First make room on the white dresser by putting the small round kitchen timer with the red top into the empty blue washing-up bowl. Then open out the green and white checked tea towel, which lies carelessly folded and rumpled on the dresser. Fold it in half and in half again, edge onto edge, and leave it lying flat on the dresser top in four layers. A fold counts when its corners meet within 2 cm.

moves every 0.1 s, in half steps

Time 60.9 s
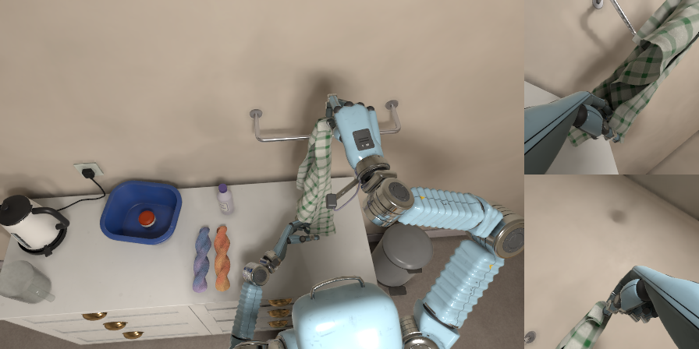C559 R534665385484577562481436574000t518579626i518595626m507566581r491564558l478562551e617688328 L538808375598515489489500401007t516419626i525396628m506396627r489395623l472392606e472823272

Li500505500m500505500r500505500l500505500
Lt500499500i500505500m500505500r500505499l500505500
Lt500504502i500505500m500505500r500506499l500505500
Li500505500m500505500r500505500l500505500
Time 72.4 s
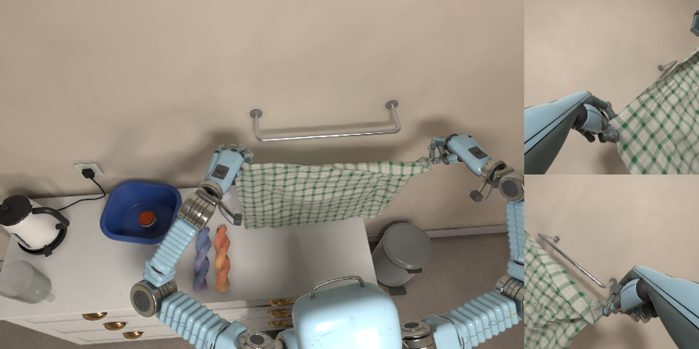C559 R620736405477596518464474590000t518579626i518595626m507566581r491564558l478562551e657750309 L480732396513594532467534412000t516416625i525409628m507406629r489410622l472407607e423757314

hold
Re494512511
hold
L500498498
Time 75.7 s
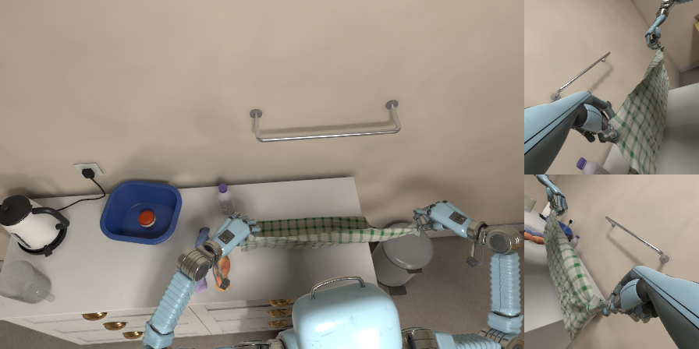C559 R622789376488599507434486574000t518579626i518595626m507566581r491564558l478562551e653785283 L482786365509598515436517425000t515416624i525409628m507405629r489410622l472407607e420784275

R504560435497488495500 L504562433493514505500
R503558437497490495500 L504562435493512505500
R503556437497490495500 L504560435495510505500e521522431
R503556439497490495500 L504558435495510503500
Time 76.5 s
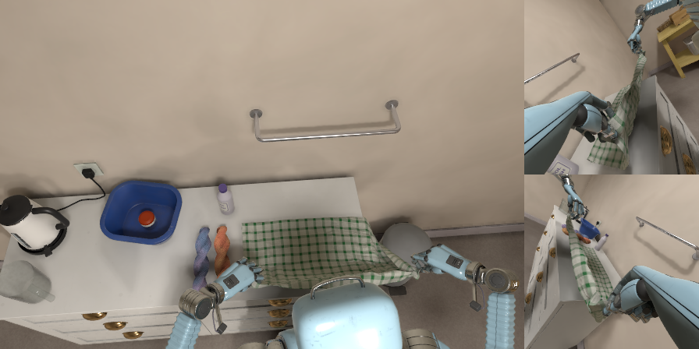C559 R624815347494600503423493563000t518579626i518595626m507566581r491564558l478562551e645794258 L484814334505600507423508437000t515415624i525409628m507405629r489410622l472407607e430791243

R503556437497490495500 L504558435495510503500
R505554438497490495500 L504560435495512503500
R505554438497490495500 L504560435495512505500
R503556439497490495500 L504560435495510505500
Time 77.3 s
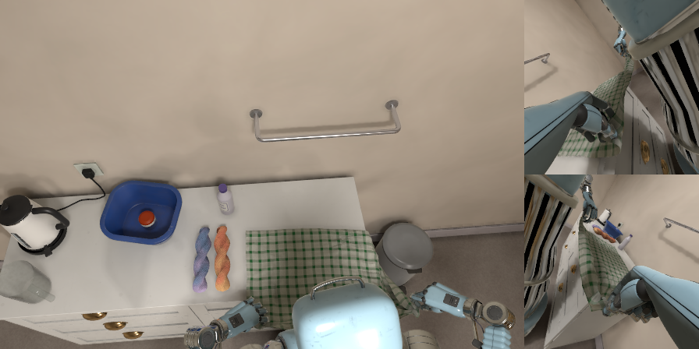C559 R626837322500600501415499552000t518579626i518596626m507566581r491564558l478562551e634796239 L486837308500600501415501447000t515415624i525409628m507405629r489410622l472407607e443787219

R503512488 L499514487498504502500
R501504496498498500500
hold
hold
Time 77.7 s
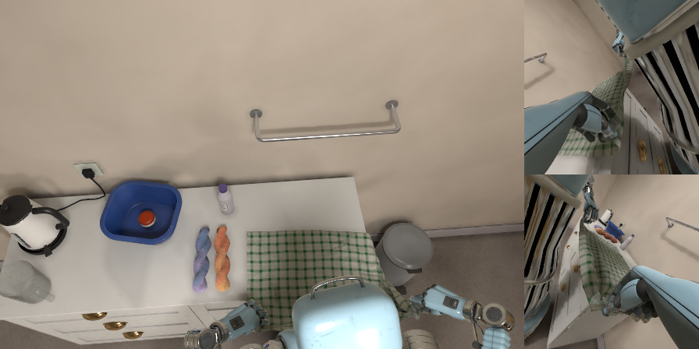C559 R626838321500600500414500552000t518579626i518596626m507566581r491564558l478562551e633796238 L486838307500600501414501448000t515415624i525409628m507405629r489410622l472407607e443786218

hold
hold
hold
hold
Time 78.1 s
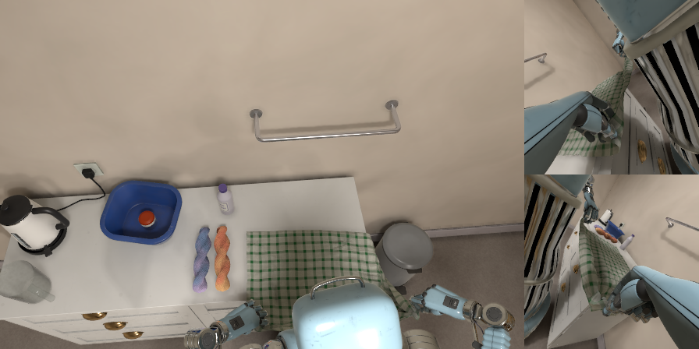C559 R626838321500600500414500552000t518579626i518596626m507566581r491564558l478562551e633796238 L486838307500600501414500448000t515415624i525409628m507405629r489410622l472407607e443786218

hold
hold
hold
hold
hold
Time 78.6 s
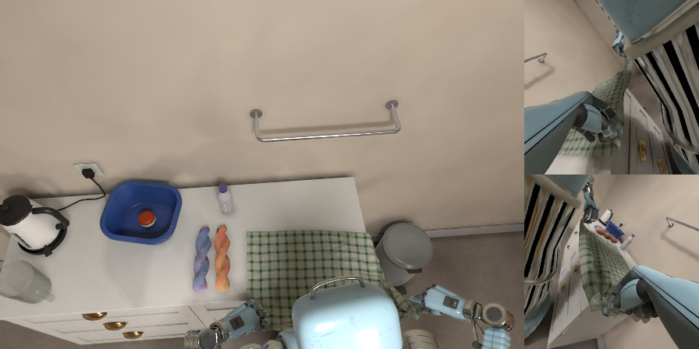C559 R626838321500600500414500552000t518579626i518596626m507566581r491564558l478562551e633796238 L486838307500600501414500448000t515415624i525409628m507405629r489410622l472407607e443786218

R502492509 L497494512
R502482519 L497484524500498500500
R502466535498502500500 L497468542500496500500
R502454548496502499500 L495454558500494500500
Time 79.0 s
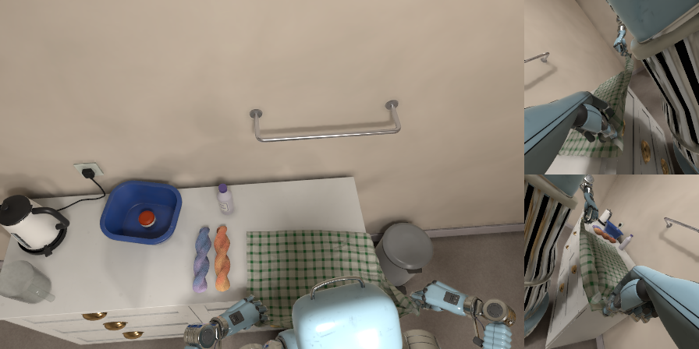C559 R626836324500600500415500552000t518579626i518596626m507566581r491564558l478562551e636795241 L486835310500600500415501447000t515415624i525409628m507405629r489410622l472407607e440787222

R500446555494502499500 L495448571500494500500
R501446560 L495446577500494500500
R501450562496502501500 L495450579502490498500
R500458564496502501500 L495454581502486498500
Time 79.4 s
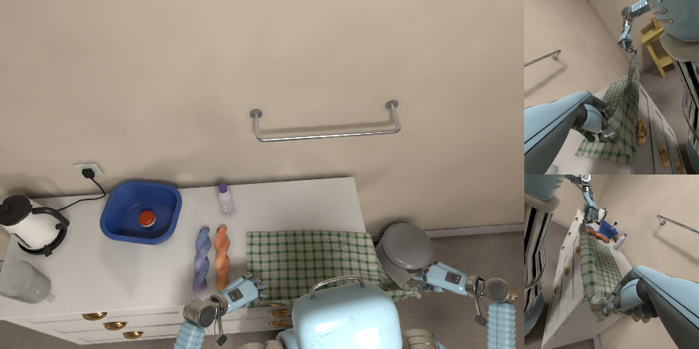C559 R626823337499600495415502553000t518579626i518596626m507566581r491564558l478562551e644793253 L485823327501600501418501442000t515415624i525409628m507405629r489410622l472407607e432791238

R502466566494502501500 L496460585502482498500e484524581
R502474568494502501500 L495468589504478499500
R501486570496502499500 L495482589505474497500
R500498567496504499500 L495496587505472497500
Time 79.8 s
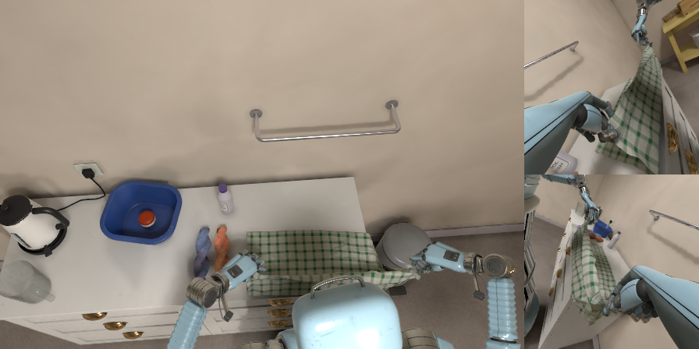C559 R626818349499600491416504554000t518579626i518596626m507566581r491564558l478562551e650790268 L485817343502600503427503432000t516415624i525409628m507405629r489410622l472407607e430796255

R498512565496504501500 L494512585507468497500
R500524566496502501500 L494524583507464497500
R500530564496502499500 L495532579507464495500
R499534559496502499500 L495536577507466495500e556554533
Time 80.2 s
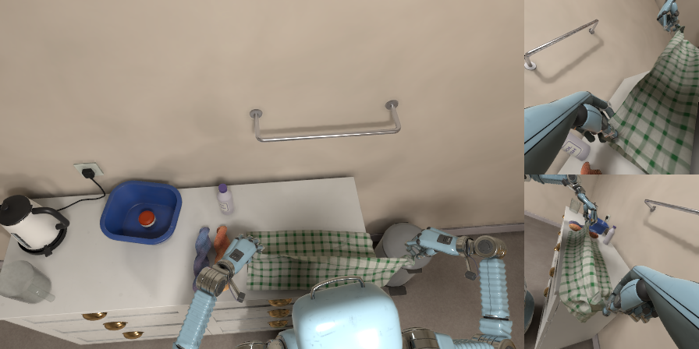C559 R625822363498599487417505555000t518579626i518595626m507566581r491564558l478562551e650790282 L484821361503600506445507417000t516415624i525409628m507405629r489410622l472407607e437804264

R497534551496502499500 L495538569505468497500
R498534545496502499500 L497536561504472499500
R499536541 L497534553504478499500
R498536536498502500500 L496536546504484499500
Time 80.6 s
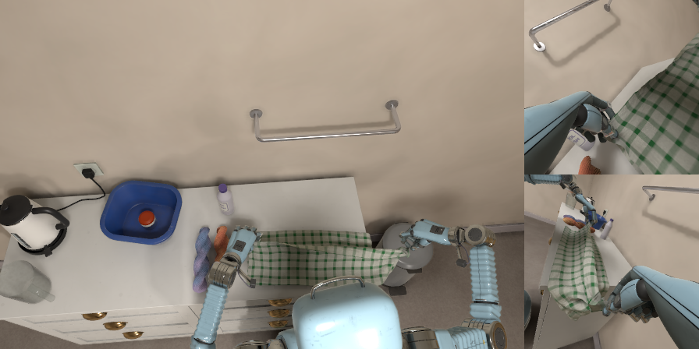C559 R625831374497599483417507556000t518579626i518595626m507566581r491564558l478562551e647792292 L483831376503599510466510406000t516415624i525408628m507406629r489410622l472407607e448813270

R497538532 L497538542504486499500
R497540530 L497540540502486498500
R498542528498502498500 L495540540502488498500
R498540528 L496538538504488499500
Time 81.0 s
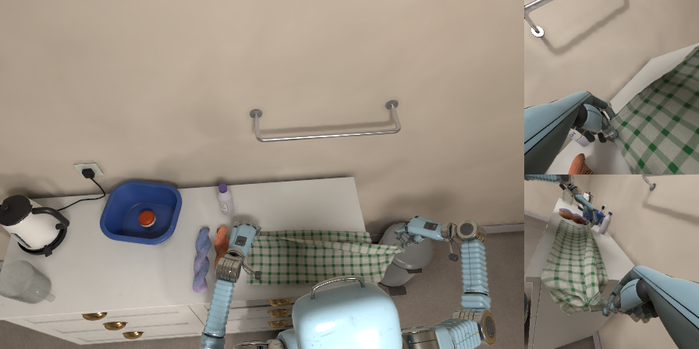C559 R624840381497598481418509557000t518579626i518595626m507566581r491564558l478562551e643794299 L482839385504599512475512404000t516415624i525408628m507406629r489410622l472407607e454817274

R499534522 L497532530502490500500
R501524515500500500500 L499522522502492500500
R500510508 L499510512
hold
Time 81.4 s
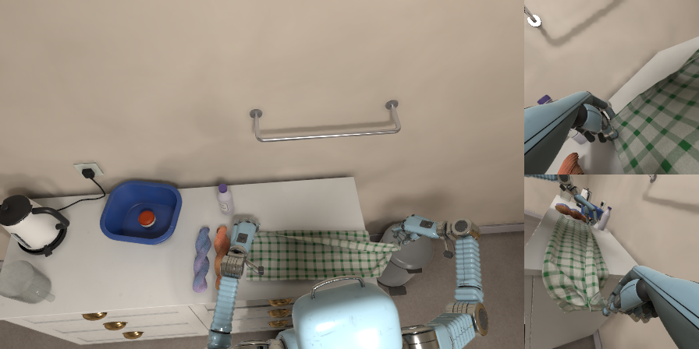C559 R624846384497598481418509557000t518579626i518595626m507566581r491564558l478562551e641795304 L482845390503599513481513403000t516415624i525408628m507406629r489410622l472407607e459819276

hold
R500500498
hold
hold
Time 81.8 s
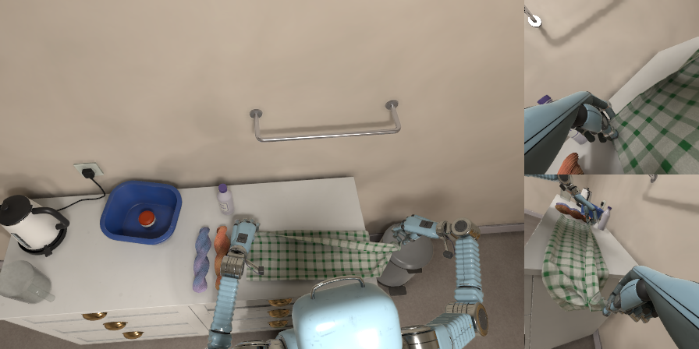C559 R624846384497598481418509557000t518579626i518595626m507566581r491564558l478562551e641795304 L482845390503599513481514403000t516415624i525408628m507406629r489410622l472407607e459819276

hold
hold
hold
hold
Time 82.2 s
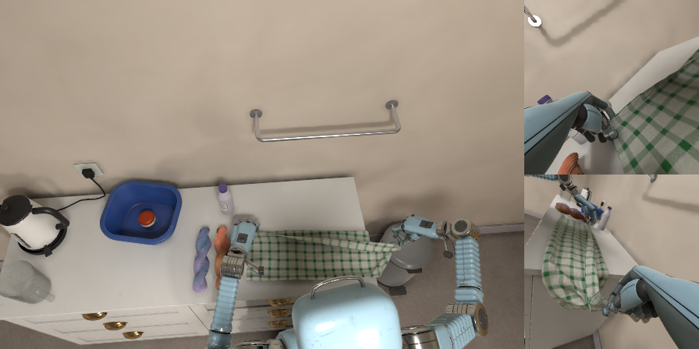C559 R624846384497598481418509557000t518579626i518595626m507566581r491564558l478562551e641795304 L482845390503599513481514403000t516415624i525408628m507406629r489410622l472407607e459819276

hold
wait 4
Lt502484492
Lt501493497i499503498m500502497r500493501l499494501
Lt500510502i501487500m500488499r500481501l499485501
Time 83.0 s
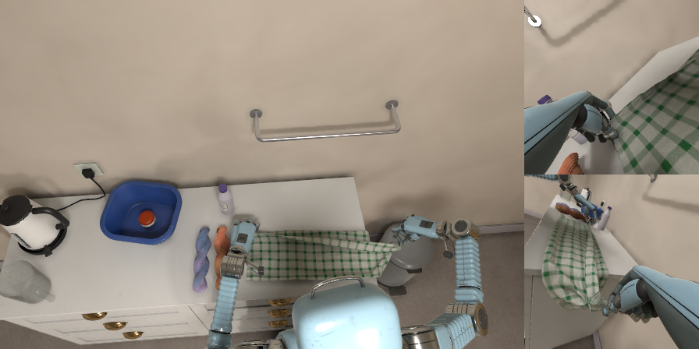C559 R624846384497598481418509557000t518579626i518595626m507566581r491564558l478562551e641795304 L482845390503599513481514403000t516415625i525408628m507406629r489410622l472407607e459819276

Lt500519503i501480500m500484499r500476500l499478500
Lt500523502i500480499m500479498l501482499
Lt500517501i498485499m500486499r500489499l501487499
Lt499512501i498493499m500493499l501493499
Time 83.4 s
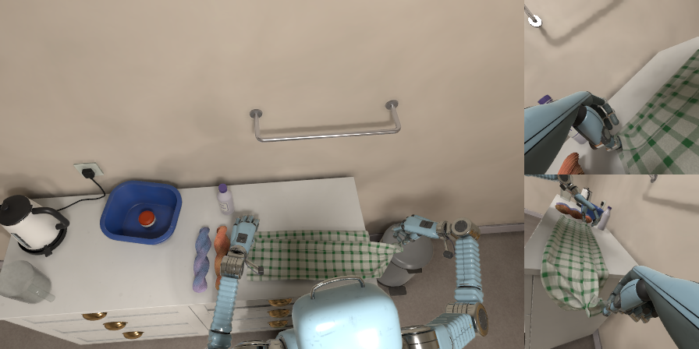C559 R624846384497598481418509557000t518579626i518595626m507566581r491564558l478562551e641795304 L482845390503599513481514403035t516436627i526385628m507384627r489384623l472383607e459819276

Lt500502501
Lt500499498
hold
hold
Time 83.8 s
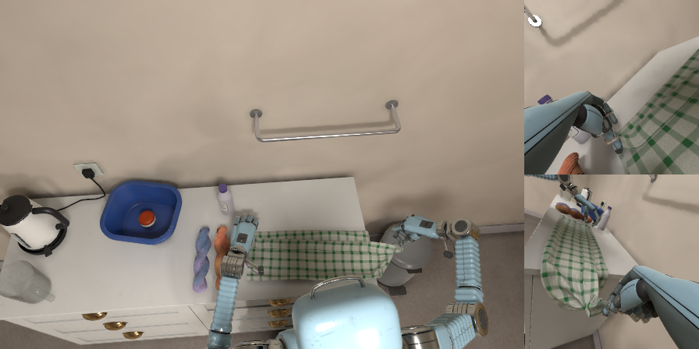C559 R624846384497598481418509557000t518579626i518595626m507566581r491564558l478562551e641795304 L482845390503599513481514403041t516440627i524383627m507383627r489382622l472379606e459819276

hold
hold
hold
L497488503
L496476507
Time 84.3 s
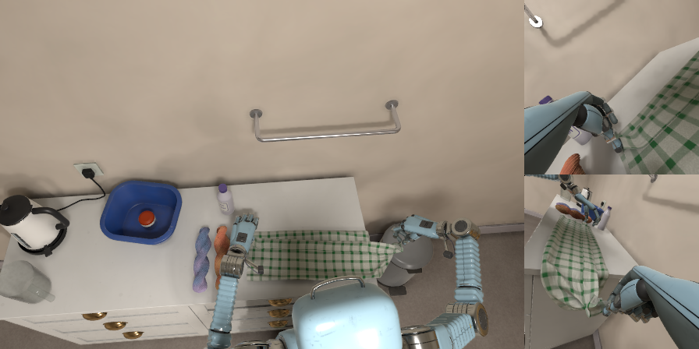C559 R624846384497598481418509557000t518579626i518595626m507566581r491564558l478562551e641795304 L482843391503599514481514403040t516439627i524383627m507383627r489382622l472379606e459819276

L500466508498504500500
L507460508498508502500
L519458506496516501500
L532460503494522501500
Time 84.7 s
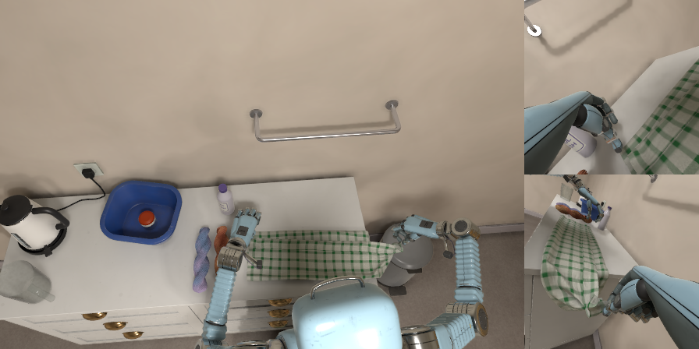C559 R624846384497598481418509557000t518579626i518595626m507566581r491564558l478562551e641795304 L484836392503599511474512404040t516439627i524383627m507383627r489382622l472379606e454816282

L527470500493520503500
L517480498496514501500
L509490498
hold
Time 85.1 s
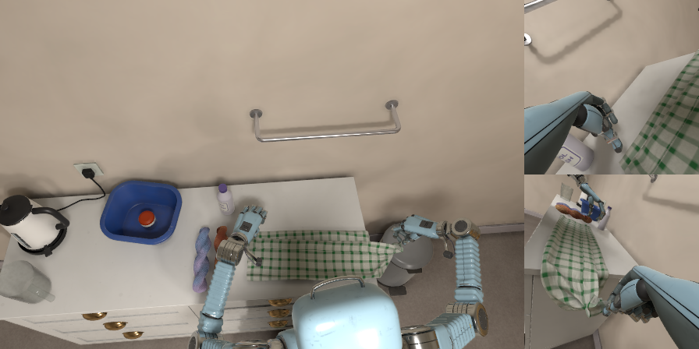C559 R624846384497598481418509557000t518579626i518595626m507566581r491564558l478562551e641795304 L488831392503600508464508407040t516439627i524383627m507383627r489382622l472379606e451813287

hold
hold
R500508500502498502500
R498520502503494505500
R497540503505488507500
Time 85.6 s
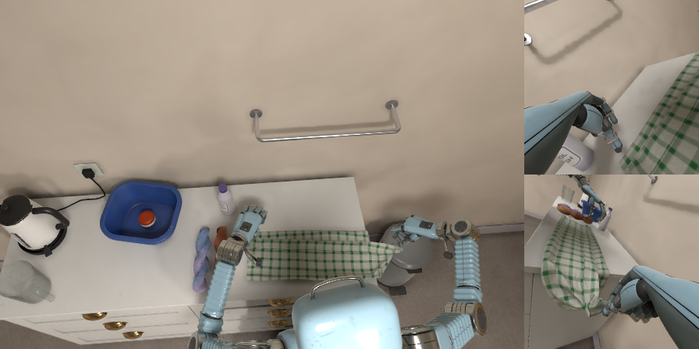C559 R624847385496598482418507556000t518579626i518595626m507566581r491564558l478562551e640795305 L488831392503600508464508407040t516439627i524383627m507383627r489382622l472379606e451813287

R495556503506484511500
R489562504509492516500
R485560505512502519500
R483556502514508519500
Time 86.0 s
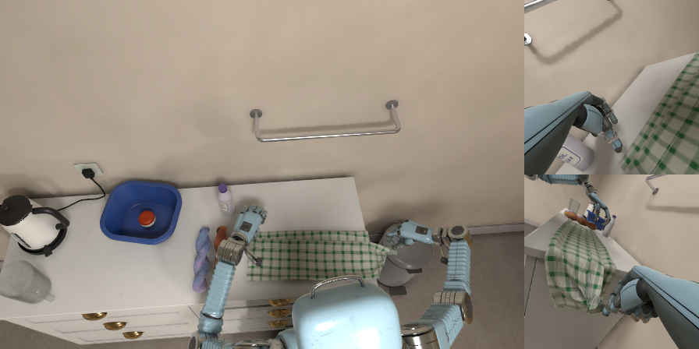C559 R621861386485598488414493550000t518579626i518595626m507566581r491564558l478562551e633797313 L488831392503600508464508407040t516439627i524383627m507383627r489382622l472379606e451813287

R482550500512510519500
R485536501507508514500
R492522500505506507500
R498510500
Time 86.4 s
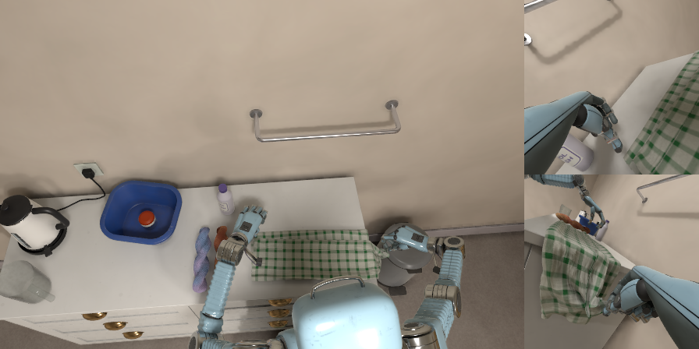C559 R618869386473596496419480555000t518579626i518595626m507566581r491564558l478562551e628799317 L488831392503600508464508407040t516439627i524383627m507383627r489382622l472379606e451813287

hold
hold
hold
hold
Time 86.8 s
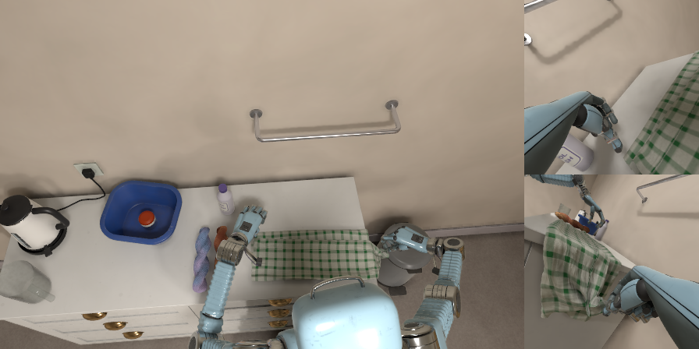C559 R618869386474596496419480555000t518579626i518595626m507566581r491564558l478562551e628799317 L488831392503600508464508407040t516439627i524383627m507383627r489382622l472379606e451813287

Rm500499497
Rt499509497i502491498r500500502l501500502
Rt498498500i499508501m500501499r500499505l501499504
Rt498485501i498520502m500502500r500499511l502497508
Rt498483501i497523501r500499507l501499509
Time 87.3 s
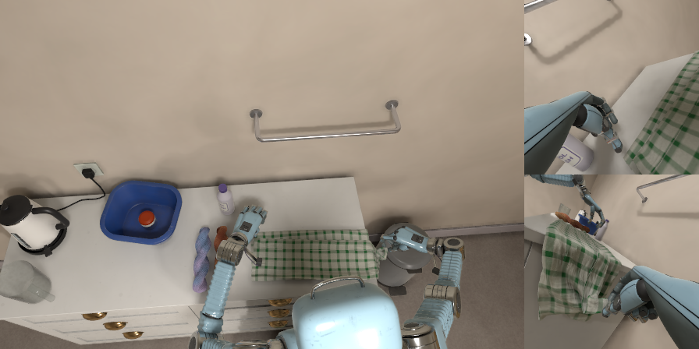C559 R618869386474596496419480555000t518573627i517608628m506567581r491563566l479560557e628799317 L488831392503600508464508407040t516439627i524383627m507383627r489382622l472379606e451813287

Rm501502500l501500506
Ri500505499r500500503l501501503
Rt499498500l501500502
Rt500501499i500499500r500500503
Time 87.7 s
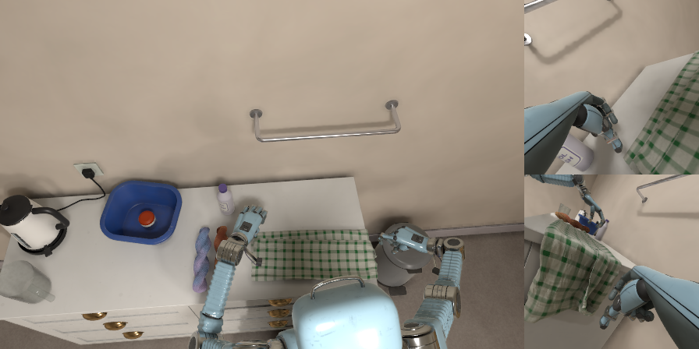C559 R618869386474596496419480555018t516559629i516618627m507570582r491563570l479560563e628799317 L488831392503600508464508407040t516439627i524383627m507383627r489382622l472379606e451813287

Rt500502498r499500502
hold
hold
hold
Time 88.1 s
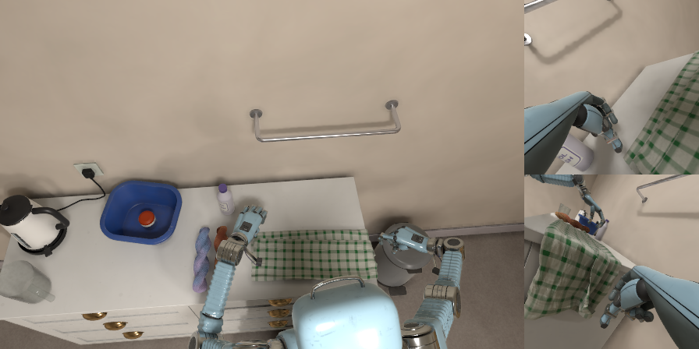C559 R618869386474596496419480555018t517559628i516617627m507570582r490563571l479560563e628799317 L488831392503600508464508407040t516439627i524383627m507383627r489382622l472379606e451813287

hold
hold
hold
R507490504
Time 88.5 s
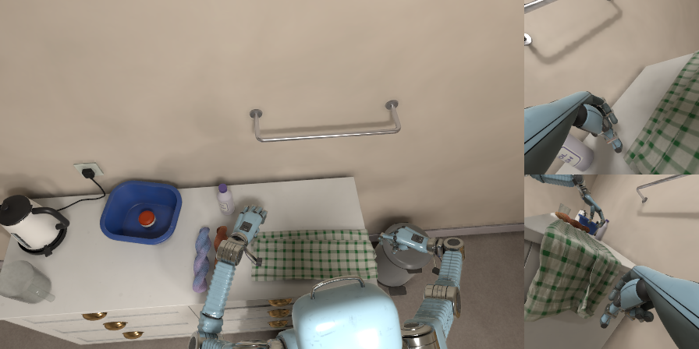C559 R618869386474596496419480555018t517559628i516617627m507570582r490563571l479560563e628799317 L488831392503600508464508407040t516439627i524383627m507383627r489382622l472379606e451813287

R515478507
R521466509
R523458507500500498500
R512452501502498492500
